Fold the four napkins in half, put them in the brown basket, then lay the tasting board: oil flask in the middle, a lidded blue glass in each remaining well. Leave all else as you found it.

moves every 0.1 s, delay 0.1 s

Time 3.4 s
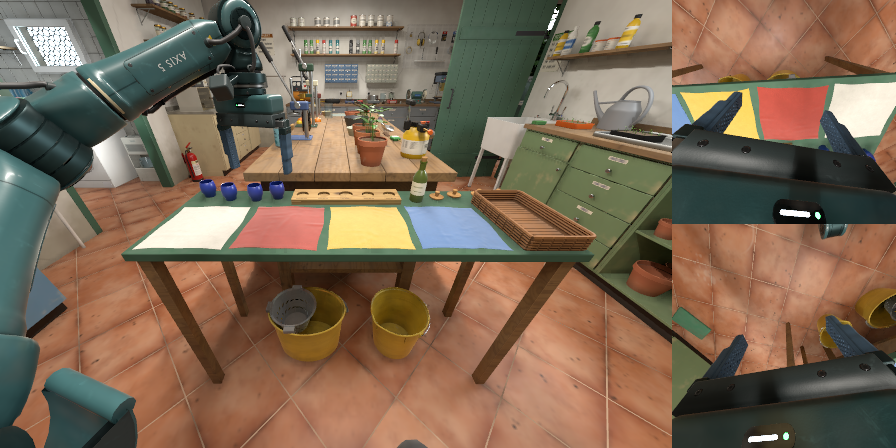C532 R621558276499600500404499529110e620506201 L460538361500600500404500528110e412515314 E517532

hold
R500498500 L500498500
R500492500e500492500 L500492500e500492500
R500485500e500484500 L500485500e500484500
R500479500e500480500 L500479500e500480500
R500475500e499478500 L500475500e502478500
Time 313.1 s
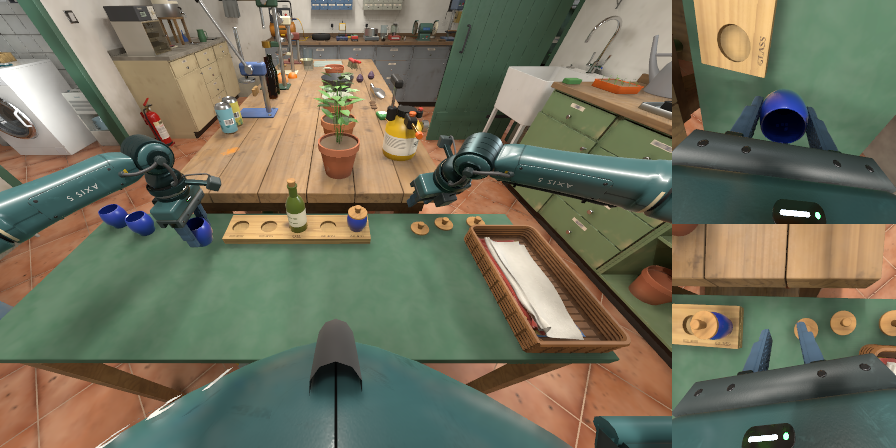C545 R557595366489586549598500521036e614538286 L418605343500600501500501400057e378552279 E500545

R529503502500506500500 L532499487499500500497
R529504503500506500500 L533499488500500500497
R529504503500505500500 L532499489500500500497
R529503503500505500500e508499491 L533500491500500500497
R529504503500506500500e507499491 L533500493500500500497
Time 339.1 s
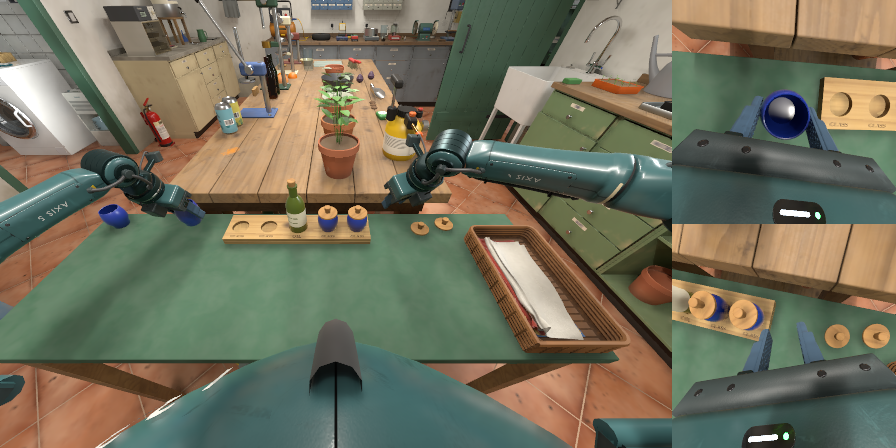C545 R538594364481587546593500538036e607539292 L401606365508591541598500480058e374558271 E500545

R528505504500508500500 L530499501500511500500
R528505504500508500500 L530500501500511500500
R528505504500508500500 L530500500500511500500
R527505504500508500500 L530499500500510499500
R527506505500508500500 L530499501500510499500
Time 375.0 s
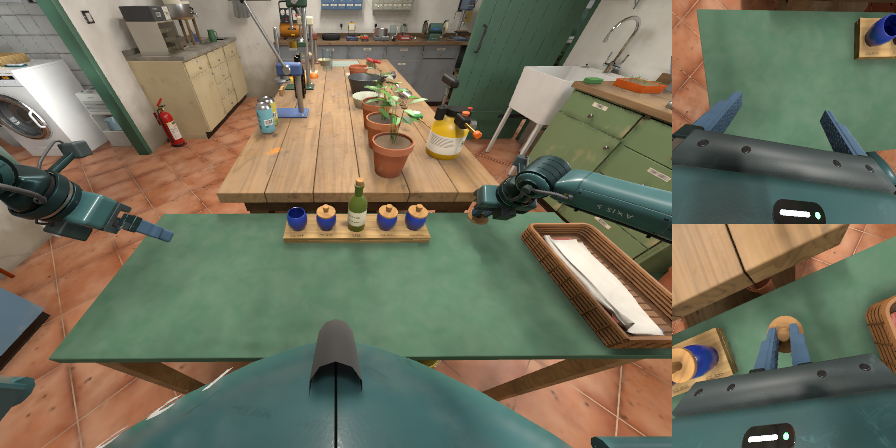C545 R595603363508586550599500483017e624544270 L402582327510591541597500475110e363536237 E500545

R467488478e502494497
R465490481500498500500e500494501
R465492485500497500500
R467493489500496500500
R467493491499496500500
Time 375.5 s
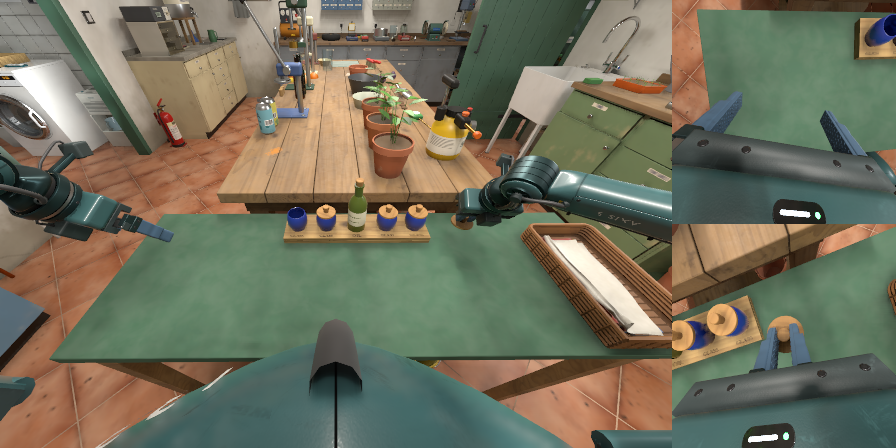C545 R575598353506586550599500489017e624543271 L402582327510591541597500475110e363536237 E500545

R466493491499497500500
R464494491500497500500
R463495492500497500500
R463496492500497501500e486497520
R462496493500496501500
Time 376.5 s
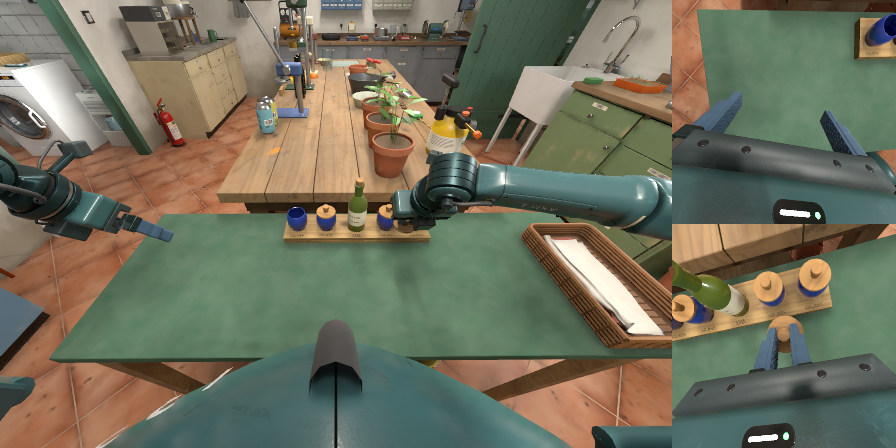C545 R536593346500586550600499501017e606543293 L402582327510591541597500475110e363536237 E500545

R462499498500496501500e472499521
R462499500500496501500e471499520
R462500501500496500500e470500519
R461500501500496500500e469499518
R461500502500496500500
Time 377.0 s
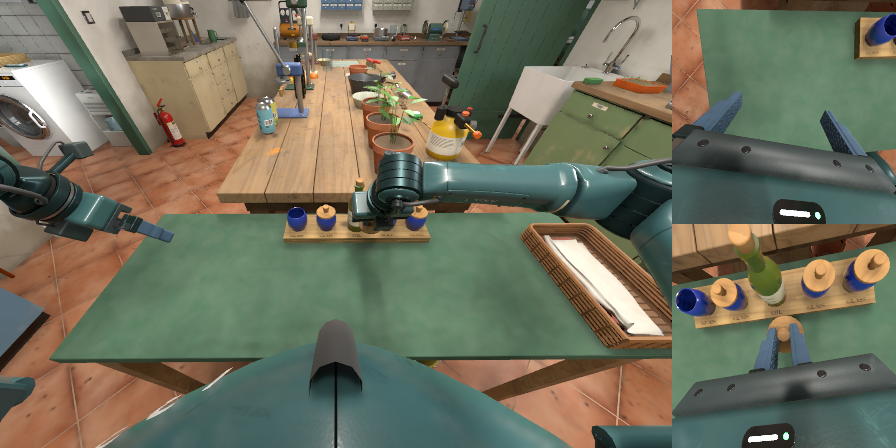C545 R515592346496587550600500508017e590542304 L402582327510591541597500475110e363536237 E500545

R461500503500496500500
R462500503500496501497
R463500504500495501497
R464499505501495500497
R465499506501496500497
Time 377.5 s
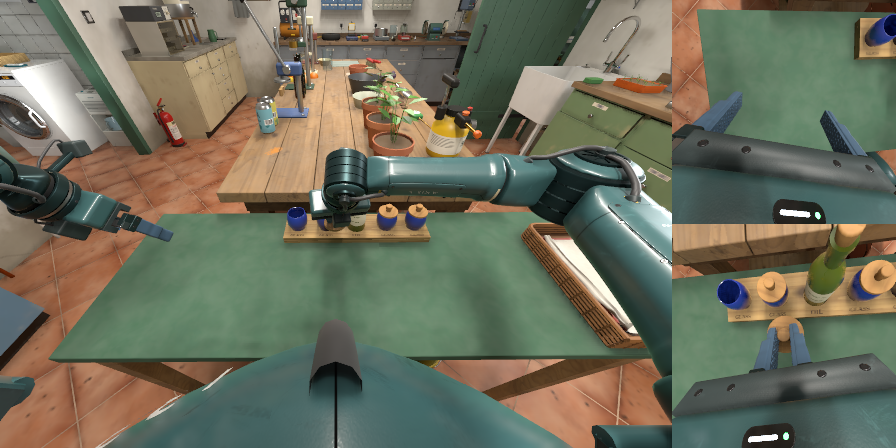C545 R494592349492587549599500517017e572543310 L402581327510591541597500475110e363536237 E500545

R467500508500496500500
R470501511500496500500
R472503514500497501497
R474504518500497501497
R478505521501497500497
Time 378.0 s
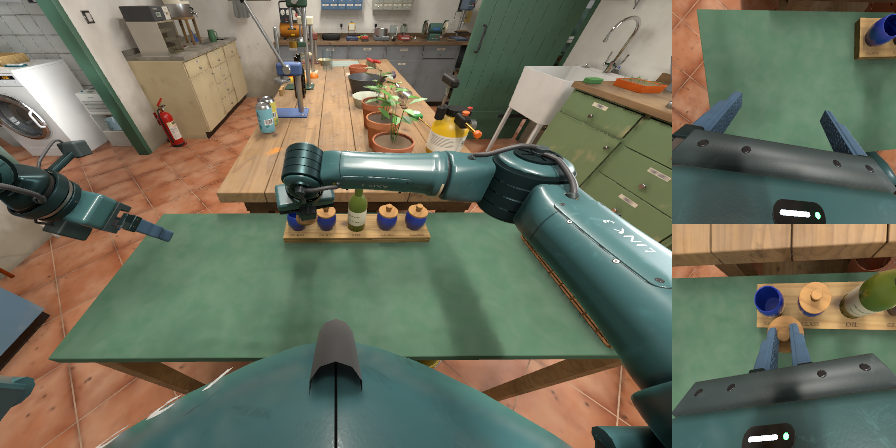C545 R477593356489587548597500523017e557544312 L402581327510591541597500475110e363536237 E500545

R482505522501497500497
R487506521500498500497
R492506518500498500497
R495506515
R498506512501500501497
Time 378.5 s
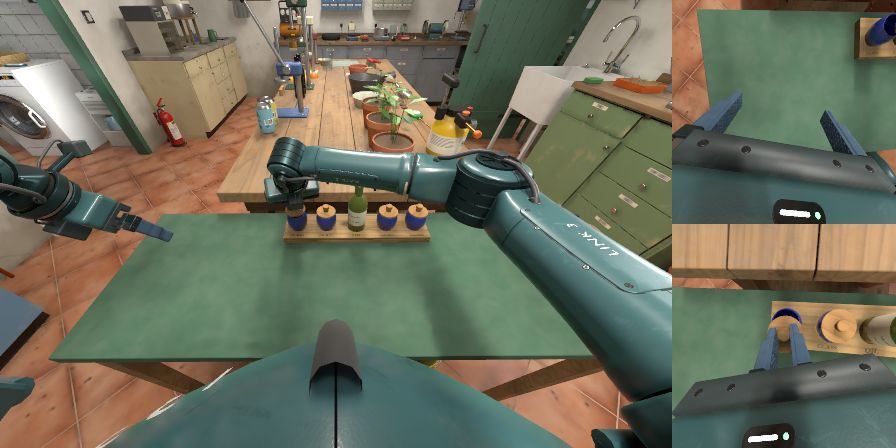C545 R471597366487587548596500527017e547546312 L402581327510591541597500475110e363536237 E500545

R498506509
R499504506
R500502504
hold
hold
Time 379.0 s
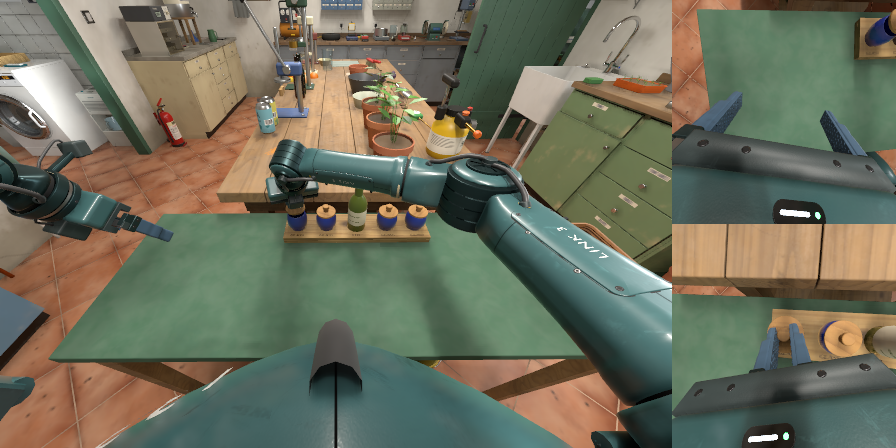C545 R470599369486586549596500527017e546547311 L402581327510591541597500475110e363536237 E500545

hold
R500500500
R500501500
R500502500
R500503500
R500504500
R500504500
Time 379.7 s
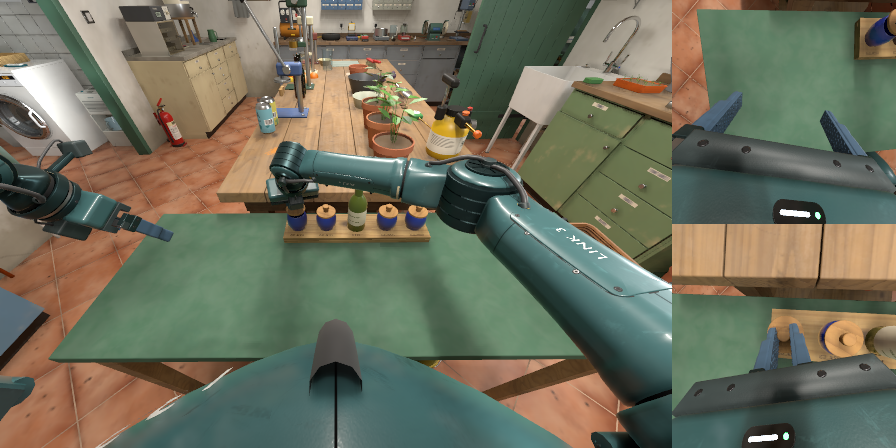C545 R470600369486586549596500526017e546548311 L402581327510591541597500475110e363536237 E500545

R500503500
R500503500
R500504499
R500504499
R500504500
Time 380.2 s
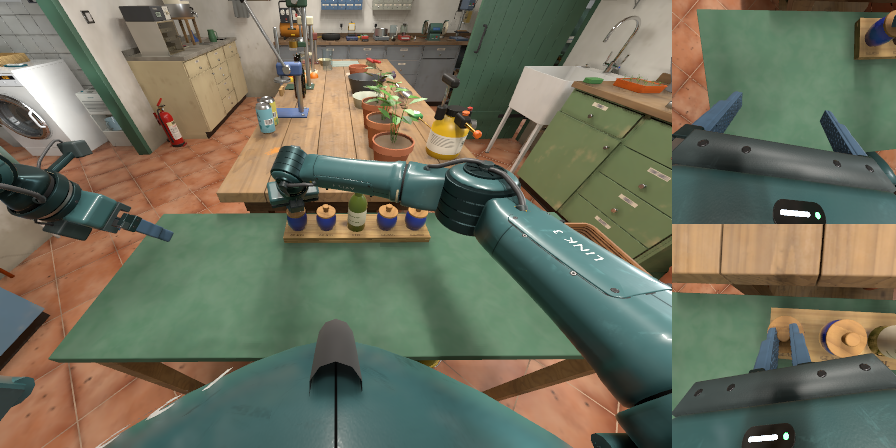C545 R470602369486586549596500527017e546549311 L402581327510591541597500475110e363536237 E500545

R500504501
R500500500
hold
hold
hold
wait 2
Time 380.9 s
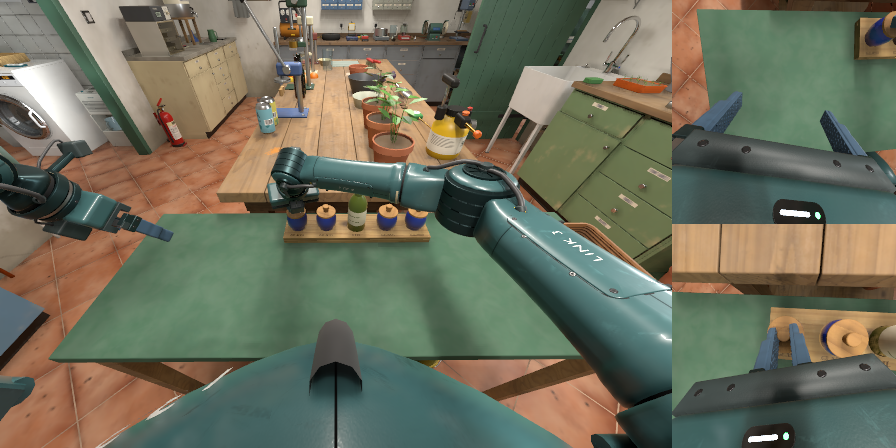C545 R470602369486586549596500526017e546549311 L402581327510591541597500475110e363536237 E500545

R500500500500500500519
hold
R500500500500500499500
hold
hold
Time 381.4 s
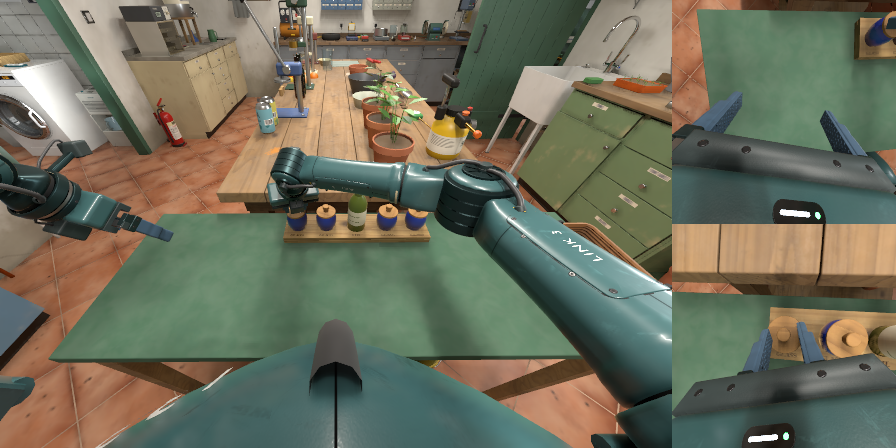C545 R470602369487586549596499526036e545549311 L402581327510591541597500475110e363536237 E500545

R500499500
R500497499
R500492497
R501488495
R502486493
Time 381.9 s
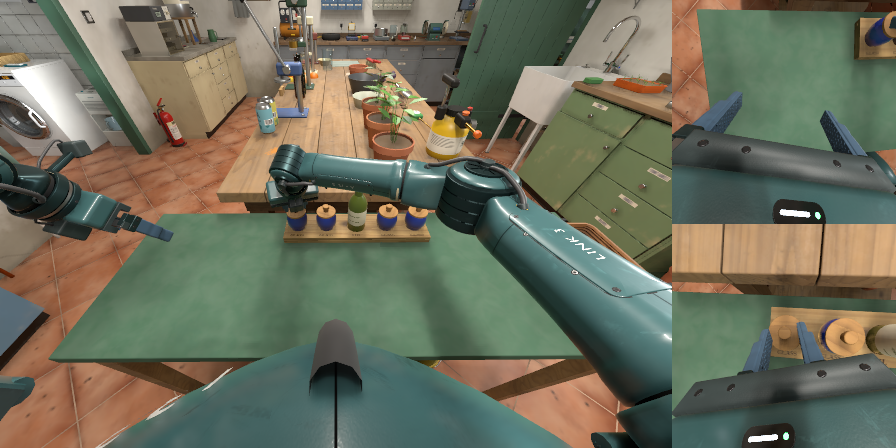C545 R470598367487586549596499527036e546547311 L402581327510591541597500475110e363536237 E500545

R504485491
R507485487
R510486482499500500500
R514487478
R518488474499500500500
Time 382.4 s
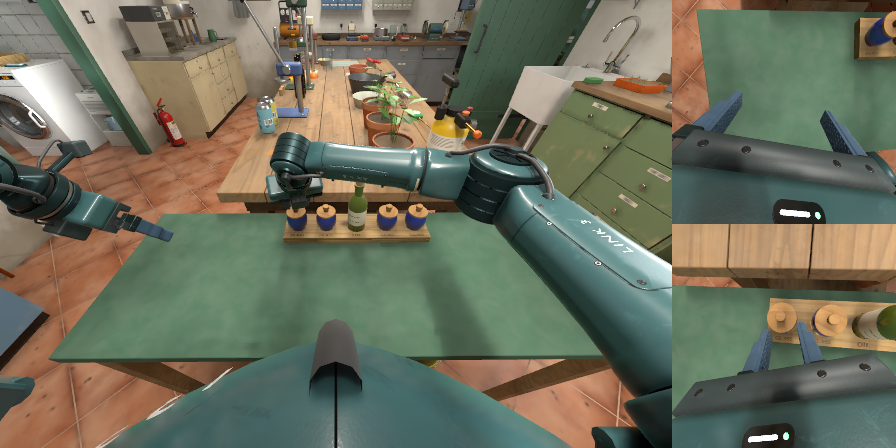C545 R475591359487587548596500527036e554543312 L402581327511591541597500475110e363536237 E500545

R522490472
R525490471498500499503
R526491474
R527493479499500499511
R528495483
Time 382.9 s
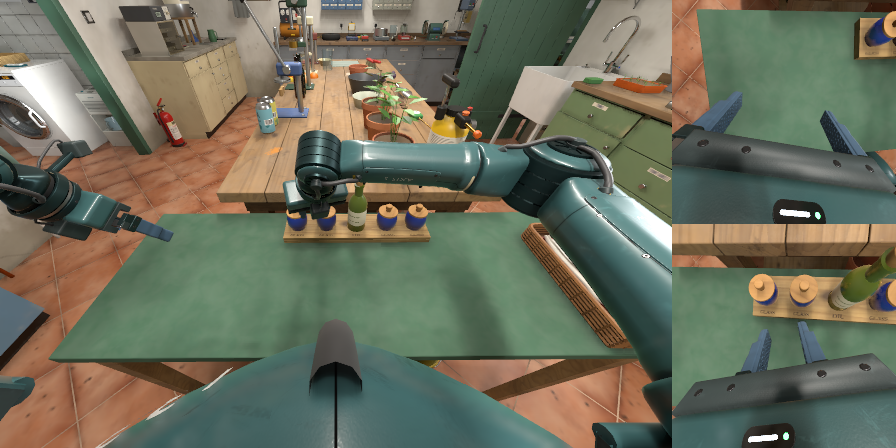C545 R488586345488587547596499527047e570541311 L402581327511591541597500475110e363536237 E500545

R529495485498501500507
R531495486
R533495487499500499508
R534495488
R535496489499500500507
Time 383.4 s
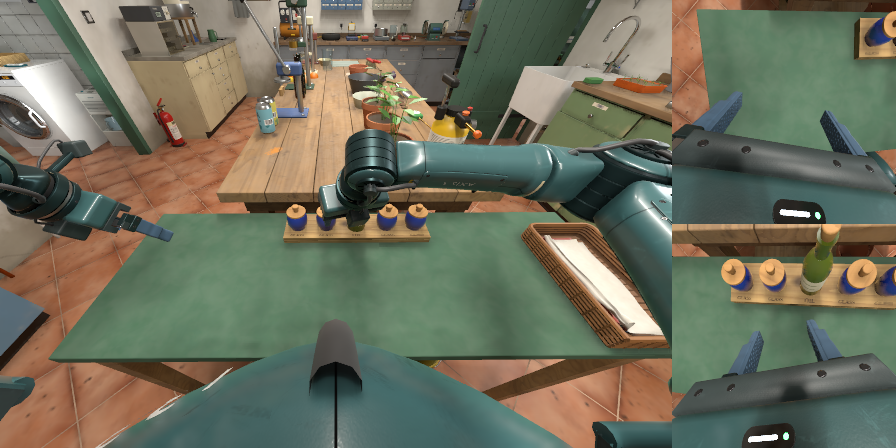C545 R506583337488588546596499526062e587540306 L402581327511591541597500475110e363536237 E500545

R537496490498500500500e535496482
R536497491498500499508e534495479
R536498491
R536499492499500499507
R536499494
